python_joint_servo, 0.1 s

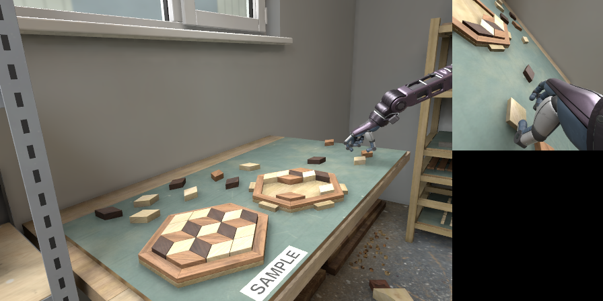R joints 101 69 -123 103 67 -33 33, 510 -299 51, 0 0 -100, 97 26 0, 26, tips 13 12 90, 13 66 91, 5 37 62, -8 33 55, -18 33 50. Torso joints 593. Base. Camera 274 788 359, 58 -77 -26, -80 -59 -5
arm.servo_j([1.760, 1.206, -2.147, 1.806, 1.177, -0.582, 0.573])
arm.gripper.move(0.026)
arm.move_thumb(0.013, 0.012, 0.090)
arm.move_index(0.013, 0.066, 0.091)
arm.move_middle(0.005, 0.037, 0.062)
arm.move_ring(-0.008, 0.033, 0.055)
arm.move_little(-0.018, 0.033, 0.050)
torso.move(0.593)
base.move(0.000, 0.000, 0.000)

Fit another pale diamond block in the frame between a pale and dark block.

arm.servo_j([1.720, 1.202, -2.148, 1.788, 1.150, -0.538, 0.589])
arm.gripper.move(0.027)
arm.move_thumb(0.012, 0.012, 0.090)
arm.move_little(-0.018, 0.033, 0.049)
